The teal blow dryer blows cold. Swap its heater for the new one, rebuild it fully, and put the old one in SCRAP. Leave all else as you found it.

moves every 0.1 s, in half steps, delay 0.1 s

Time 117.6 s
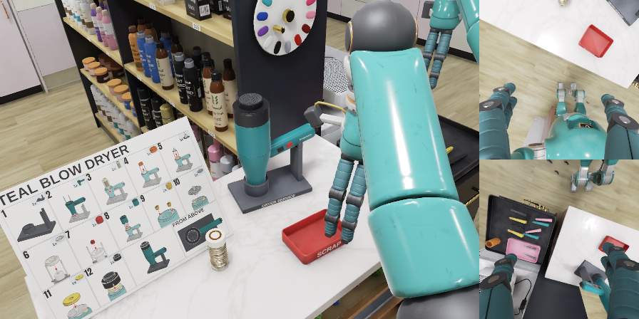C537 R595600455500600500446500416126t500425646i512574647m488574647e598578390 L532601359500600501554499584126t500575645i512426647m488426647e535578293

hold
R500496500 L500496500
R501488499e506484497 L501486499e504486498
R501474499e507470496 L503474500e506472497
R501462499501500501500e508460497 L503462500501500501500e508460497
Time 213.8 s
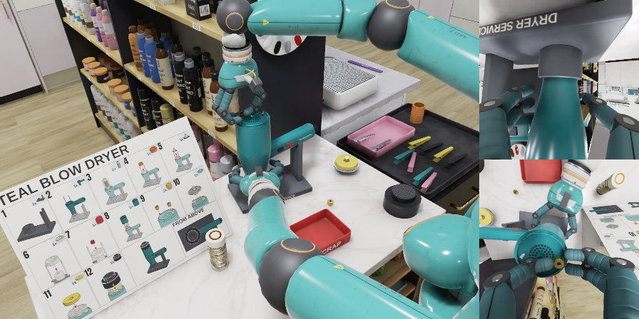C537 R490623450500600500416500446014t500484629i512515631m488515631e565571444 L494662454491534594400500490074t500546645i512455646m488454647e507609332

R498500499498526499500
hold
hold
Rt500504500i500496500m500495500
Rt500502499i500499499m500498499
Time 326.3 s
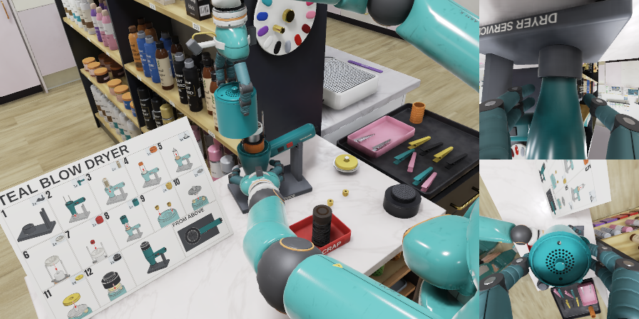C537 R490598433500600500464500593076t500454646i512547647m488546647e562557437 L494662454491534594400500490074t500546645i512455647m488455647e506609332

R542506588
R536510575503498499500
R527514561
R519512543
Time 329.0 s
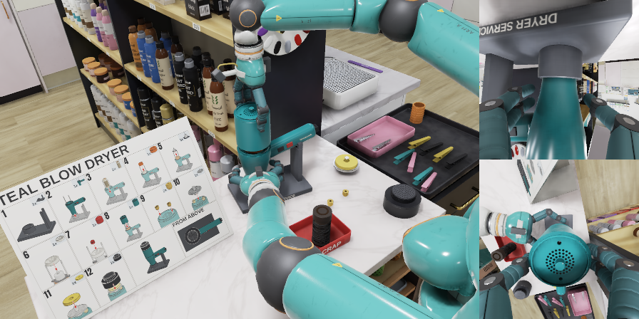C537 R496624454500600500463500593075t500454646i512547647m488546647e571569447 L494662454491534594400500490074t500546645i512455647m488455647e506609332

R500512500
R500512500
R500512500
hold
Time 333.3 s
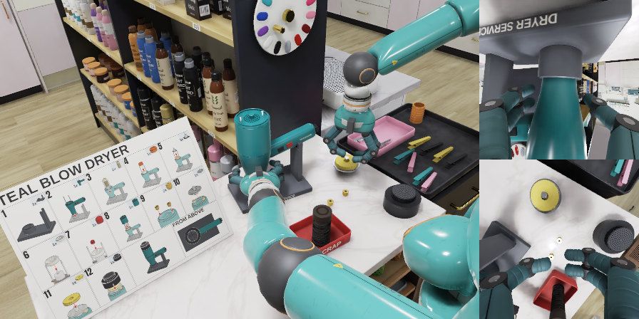C537 R554655449500600500590500456017t500481628i512515630m488515630e622568454 L494662454491534594400500490074t500546645i512455647m488455647e506609332

R500572500m500502501
R500548500i500502501
R503530499
R500514500
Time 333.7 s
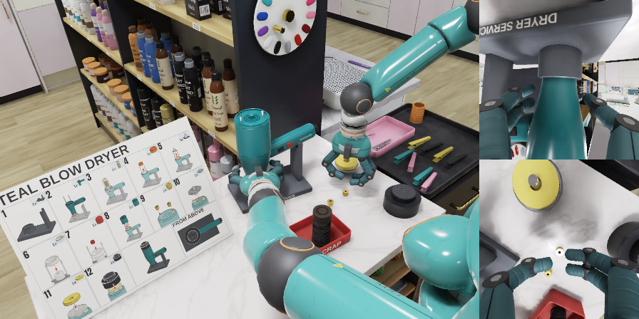C537 R554672449500600500590500456016t500483629i512516630m488516630e616573456 L494662454491534594400500490074t500546645i512455647m488455647e506609332

R500506500
hold
hold
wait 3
R500508500
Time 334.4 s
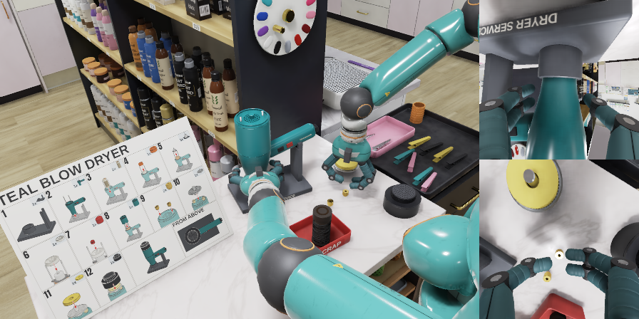C537 R554675449500600500590500456017t500482629i512516630m488516630e615574456 L494662454491534594400500490074t500546645i512455647m488455647e506609332

R500520500
R500530500
R500534500
R500522500
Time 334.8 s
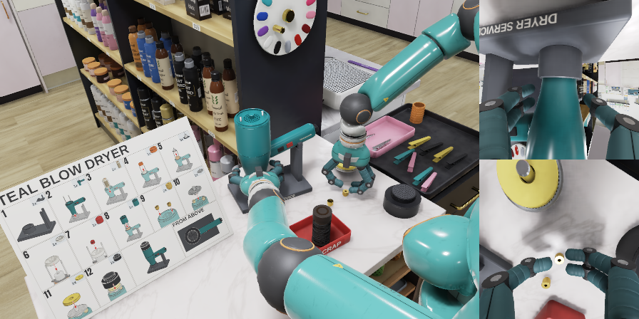C537 R554679449500600500590500456017t500482629i512516630m488516630e614576456 L494662454491534594400500490074t500546645i512455647m488455647e506609332

hold
R500500500
hold
Rt500505500i500496500m500496500
Rt500506500i500495500m500495500
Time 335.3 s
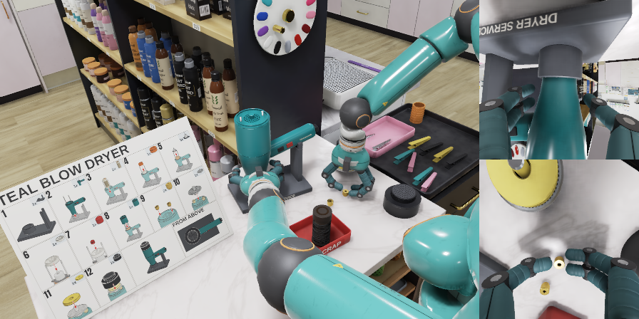C537 R554682449500600500590500456016t500482629i512516630m488516630e613577457 L494662454491534594400500490074t500546645i512455647m488455647e506609332

R500500500500502500500i500495500
Rt500499500i500499500m500499500
R500500500500500500500t500502498i500499499m500498499
Ri500499499
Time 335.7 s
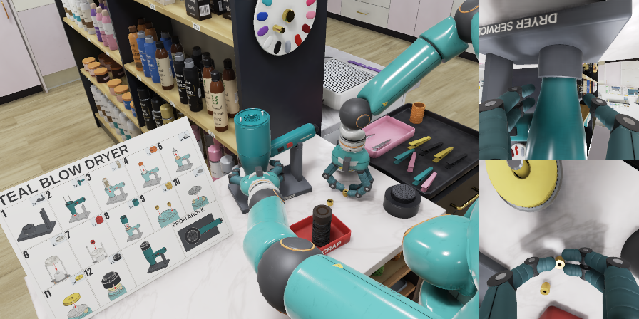C537 R554682449500600500590500455008t500487629i512512630m488513631e613577457 L494662454491534594400500490074t500546645i512455647m488455647e506609332

R500498500i500498499m500497499
R500486500t500503499
R500466500i500498499m500496498
R500440500t500504498i500498499m500495497
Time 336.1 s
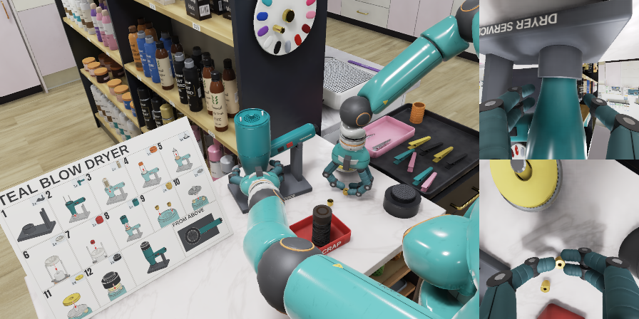C537 R554680449500600500590500456007t500487629i512510629m488513631e613577456 L494662454491534594400500490074t500546645i512455647m488455647e506609332

R498420499t500505498i500498499m500494497
R496416500i500498499
R493424501500496500500t500506497i500498499m500493497
R488436502500480500500t500506496i500497499m500492496
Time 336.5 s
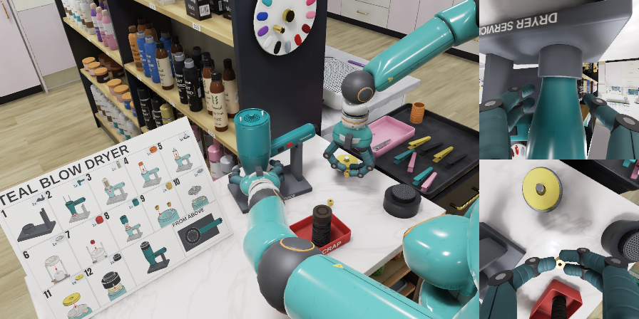C537 R553663449500600500590500456006t500488629i512508628m488513631e619571455 L494662454491534594400500490074t500546645i512455647m488455647e506609332

R482442501501458498500t500507496m500491496e499480497
R471434501501430498500e488480497
R458420502501406498500t500508496i500498500m500490495
R446412504501392498500t500508495m500489494
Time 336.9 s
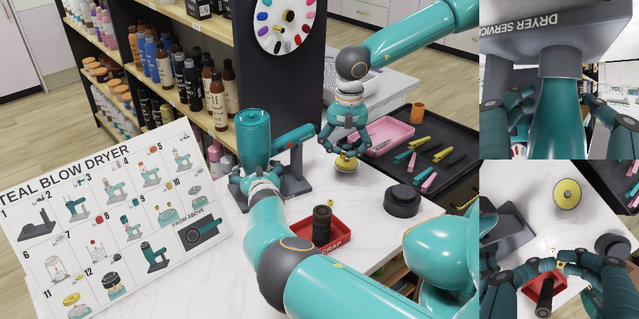C537 R548649449500600500600500494004t500488629i512506628m488514632e620566454 L494662454491534594400500490074t500546645i512455647m488455647e506609332

R440414504500388500500t500507496m500489495
R436416504500386500500t500506497i500500501m500490496
R434418503503386499500t500504498i500502501m500492496e442482498
R431420504502386501500t500503498i500503501
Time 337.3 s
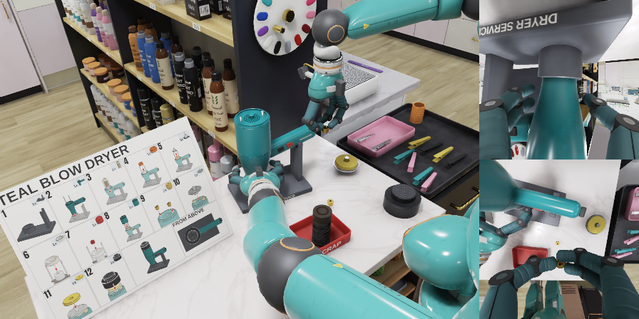C537 R535630450500600500571500570003t500489630i512505628m488514632e611564454 L494662454491534594400500490074t500546645i512455647m488455647e506609332

R431422504502388501500t500502498i500503501m500493496
R425430504503388499500t500502499m500494497
R418442505503386499500t500502499i500502501
R406464507502386501500i500501501m500494497 L500500500
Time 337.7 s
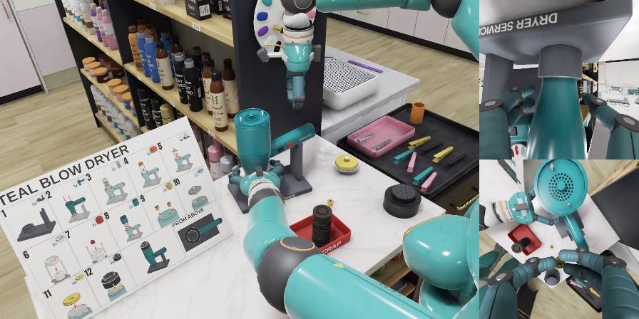C537 R519614451500600500496500600005t500488630i512507629m488513632e596561453 L494662454491534594400500490074t500546645i512455647m488455647e506609332

R400484507502388501500t500504498e399504472
R398500506502390501500i500499500e396508464
R404508506502396501500
R428522507502414501500
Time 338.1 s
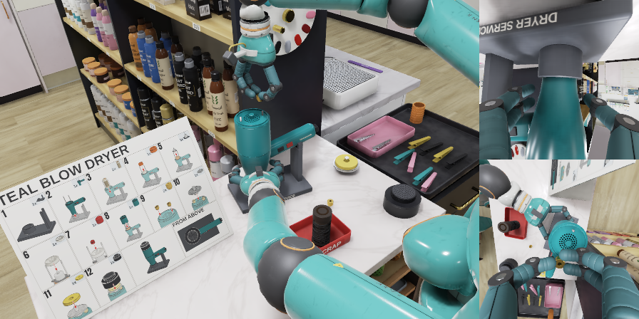C537 R500610452500600499430501572006t500487630i512508630m488513632e575562447 L494662454491534594400500490074t500546645i512455647m488455647e507609332

R453532504502436501500t500503498
R477534504502464501500i500501500m500495497
R493528501
R499516502t500502498
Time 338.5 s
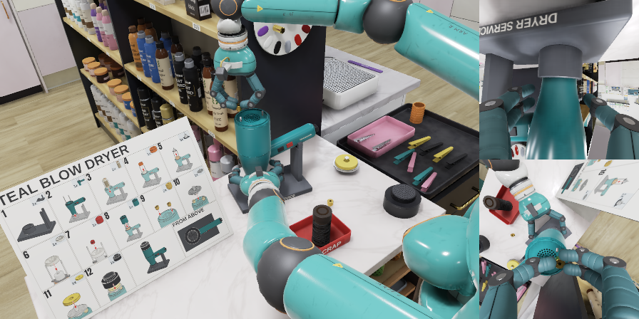C537 R489616452501600499405501531005t500487630i512507630m488513632e562567441 L494662454491534594400500490074t500546645i512455647m488455647e506609332

Rt500503498
Rt500504498i500499500m500494497
Rt500506497i500498499m500493497
hold
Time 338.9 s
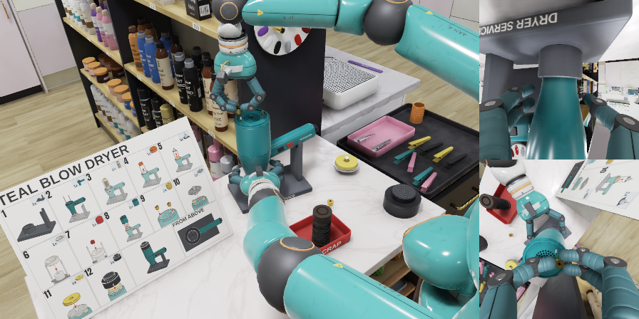C537 R489618452500600500405500530006t500487630i512508630m488513631e563568442 L494662454491534594400500490074t500546645i512455647m488455647e506609332

Rm500493496
Rt500504497m500493496
Rt500504498i500501501m500494497
Rt500503498i500502501m500495497
R502500494t500502498
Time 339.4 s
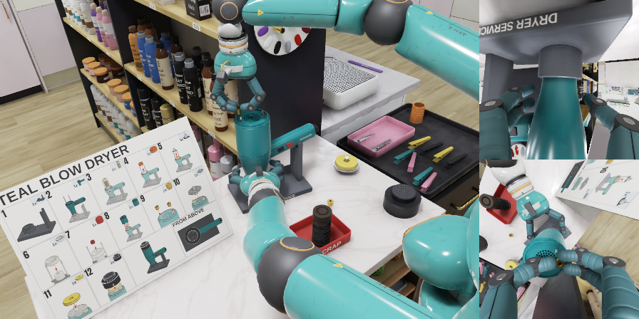C537 R489618452500600500405500530005t500488630i512507629m488513632e563568442 L494662454491534594400500490074t500546645i512455647m488455647e506609332

R505502489t500502499
R503504488
R501506492t500504498i500499500m500494497
R502510496t500505497i500499499
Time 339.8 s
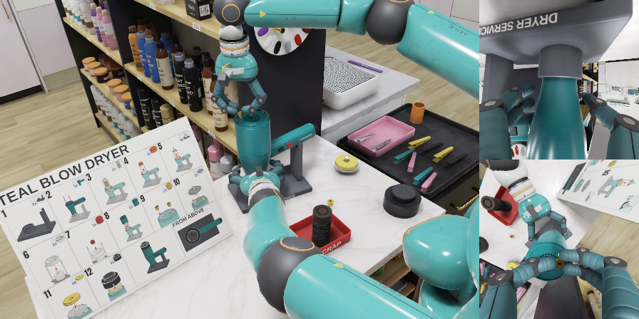C537 R489619451500600500405500530006t500487630i512508630m488513631e564568442 L494662454491534594400500490074t500546645i512455647m488455647e506609332

R500512500
R500512500
R500512500
hold
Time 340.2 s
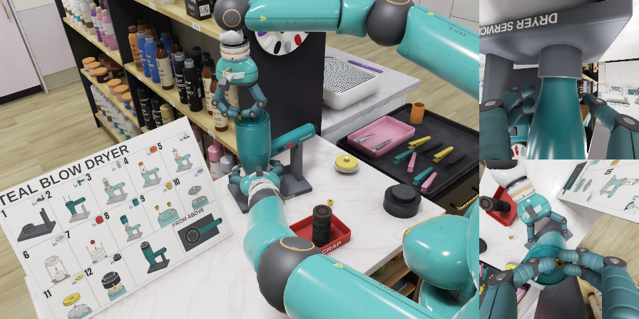C537 R489621450500600500405500530005t500488630i512507629m488513632e564569443 L494662454491534594400500490074t500546645i512455647m488455647e506609332

hold
R500504500500500500500t500505497i500499500m500492496
hold
R500504500500508500500
R499504502500550500500
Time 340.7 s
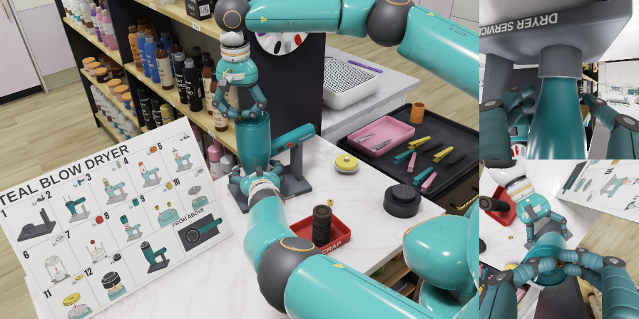C537 R489622450500600500405500531005t500488630i512507629m488513632e564569443 L494662454491534594400500490074t500546645i512455647m488455647e506609332

R497502503498594499500
R495502502498616499500m500493496
R496502505498620499500
R498502506497622501500t500504498m500493497e499490497
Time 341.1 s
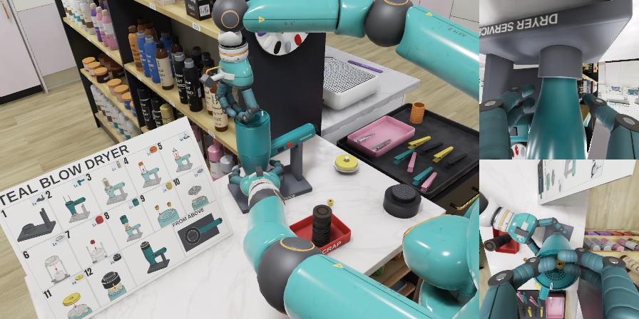C537 R489622450500600500436500577005t500488630i512507629m488513631e563569442 L494662454491534594400500490074t500546645i512455647m488455647e506609332

R498502506499622502500
R500502506500622500500
R501502507498620499500
R502502505497620501500
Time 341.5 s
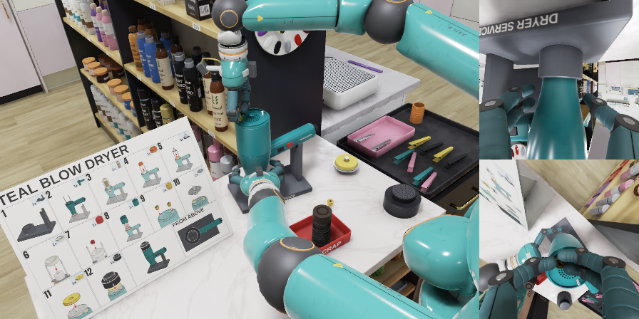C537 R488622452500600500531500595005t500488630i512507629m488513631e563567441 L494662454491534594400500490074t500546645i512455647m488455647e506609332

R502502505497620501500
R505502504498620499500
R505502504498620499500
R506502502500622500500e506488500
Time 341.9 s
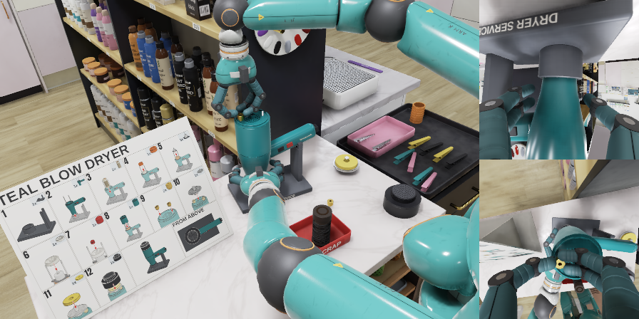C537 R489622453500600500593500536005t500488630i512507629m488513631e563566442 L494662454491534594400500490074t500546645i512455647m488455647e506609332

R506502500500620500500
R504502500498620499500
R505502498497620501500
R503502497497620501500i500501500
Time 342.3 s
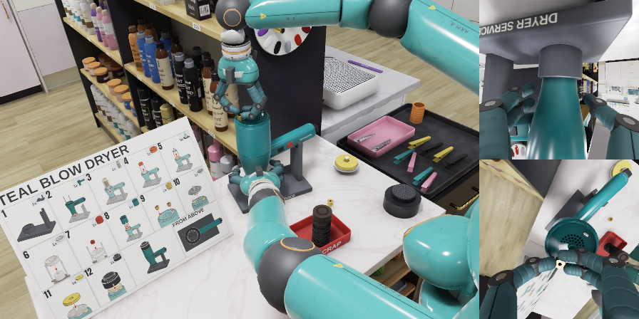C537 R490622453500600500586500450005t500488630i512507629m488513631e564564442 L494662454491534594400500490074t500546645i512455647m488455647e507609332

R503502497498620499500
R504502495498620499500e502484496
R502502494498620499500
R500502494498620499500t500505497i500499500m500492496
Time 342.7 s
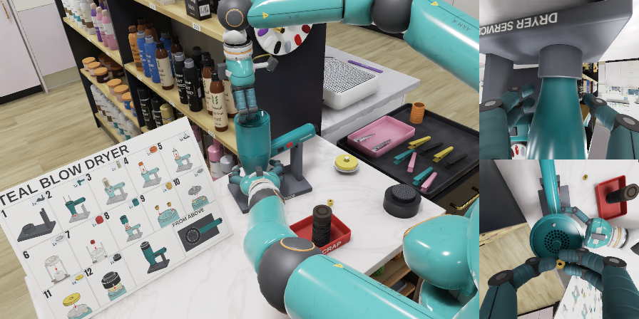C537 R491622452500600500515500401005t500488630i512507629m488513632e565562442 L494662454491534594400500490074t500546645i512455647m488455647e507609332

R500502494498620499500
R498502495498620499500
R498502495498620499500
R495502496500620500500
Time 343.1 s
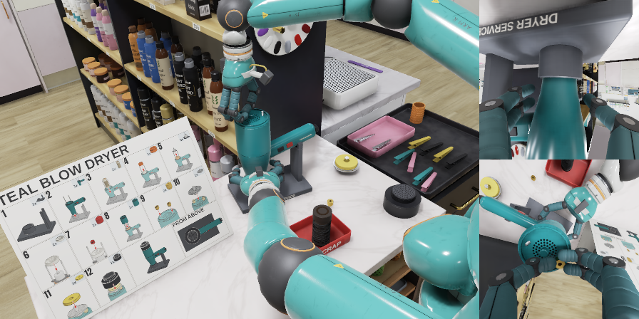C537 R491622451500600500433500426005t500488630i512506629m488513631e565560441 L494662454491534594400500490074t500546645i512455647m488455647e507609332

R495502496500612500500
R497502497497570501500t500504498i500501500m500493497
R498502499
R499502502500504500500
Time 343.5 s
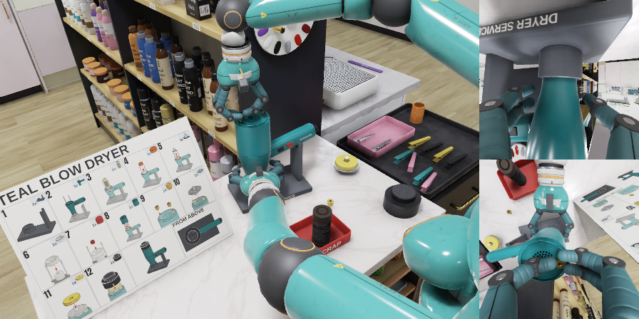C537 R490622450500600500402500481005t500488630i512507629m488513632e564558440 L494662454491534594400500490074t500546645i512455647m488455647e507609332

R500502500
Rm500492496
Rt500505498i500499500
Rt500504498m500494497
Rt500501499i500499500m500498499
R500502500500490500500t500499500i500501500m500501500
